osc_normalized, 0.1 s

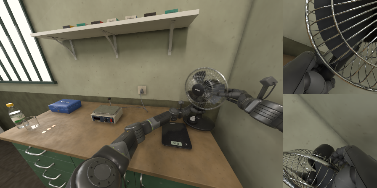R 685 268 304, 12 99 -12, 99 -12 -1, 73, tips 14 3 125, 20 91 125, 3 92 125, -13 92 121, -28 89 109. L 736 345 122, 57 -80 -16, -82 -55 -16, 1, tips 15 -43 122, 20 -62 123, 4 -54 124, -12 -60 121, -28 -69 109. Camera 74 84 506, 48 80 -38, 85 -53 -5

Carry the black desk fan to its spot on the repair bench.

[-0.034, 0.005, 0.020, -0.007, -0.012, 0.014, -0.23, 0.000, 0.000, 0.000, 0.000, 0.000, 0.000, 0.000, 0.000, 0.000, 0.000, 0.000, 0.000, 0.000, 0.000, 0.000, -0.024, 0.008, 0.020, 0.000, 0.000, 0.014, 0.99, 0.000, 0.000, 0.000, 0.000, 0.000, 0.000, 0.000, 0.000, 0.000, 0.000, 0.000, 0.000, 0.000, 0.000, 0.000]
